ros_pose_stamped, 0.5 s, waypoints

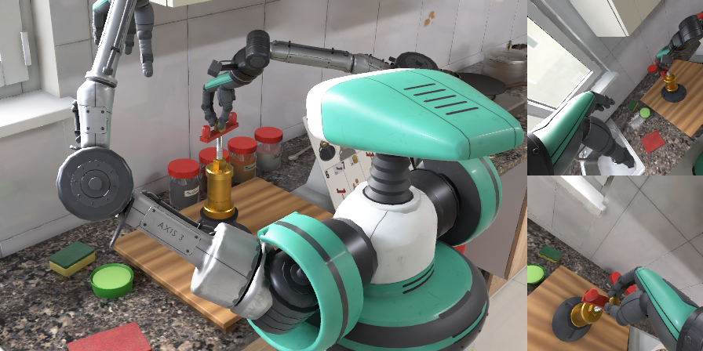R 573 -152 371, 1 0 -100, 100 -3 1, 13, tips 19 33 124, 24 57 124, 6 64 126, -10 43 56, -22 42 51. L 402 183 633, 0 -1 -100, -96 29 0, 96, tips 15 12 123, 21 -106 124, 4 -106 125, -13 -107 122, -28 -104 102. Base. Camera -456 780 972, 61 -64 -47, -71 -70 4
right_pose: {position: {x: 0.5730, y: -0.1519, z: 0.3713}, orientation: {x: 0.716, y: 0.698, z: 0.005, w: 0.003}}
right_gripper: {position: 0.0126}
right_thumb: {thumb_x: 0.0194, thumb_y: 0.0327, thumb_z: 0.1237}
right_index: {index_x: 0.0236, index_y: 0.0568, index_z: 0.1241}
right_middle: {middle_x: 0.0064, middle_y: 0.0637, middle_z: 0.1257}
right_ring: {ring_x: -0.0100, ring_y: 0.0432, ring_z: 0.0556}
right_little: {little_x: -0.0217, little_y: 0.0417, little_z: 0.0509}
left_pose: {position: {x: 0.4020, y: 0.1825, z: 0.6331}, orientation: {x: 0.594, y: -0.804, z: 0.005, w: 0.003}}
left_gripper: {position: 0.0960}
left_thumb: {thumb_x: 0.0151, thumb_y: 0.0120, thumb_z: 0.1231}
left_index: {index_x: 0.0211, index_y: -0.1057, index_z: 0.1242}
left_middle: {middle_x: 0.0040, middle_y: -0.1062, middle_z: 0.1253}
left_ring: {ring_x: -0.0125, ring_y: -0.1069, ring_z: 0.1215}
left_little: {little_x: -0.0281, little_y: -0.1044, little_z: 0.1022}
base: {forward: 0.0000, left: 0.0000, turn_left: 0.000}

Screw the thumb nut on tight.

right_pose: {position: {x: 0.5730, y: -0.1528, z: 0.3710}, orientation: {x: 0.718, y: 0.697, z: 0.004, w: 0.003}}
right_gripper: {position: 0.0000}
right_thumb: {thumb_x: 0.0190, thumb_y: 0.0598, thumb_z: 0.1122}
right_index: {index_x: 0.0211, index_y: 0.0455, index_z: 0.1194}
right_middle: {middle_x: 0.0049, middle_y: 0.0449, middle_z: 0.1176}
right_ring: {ring_x: -0.0104, ring_y: 0.0428, ring_z: 0.0558}
right_little: {little_x: -0.0213, little_y: 0.0417, little_z: 0.0509}
left_pose: {position: {x: 0.4023, y: 0.1820, z: 0.6331}, orientation: {x: 0.594, y: -0.804, z: 0.005, w: 0.003}}
base: {forward: 0.0001, left: 0.0000, turn_left: 0.000}
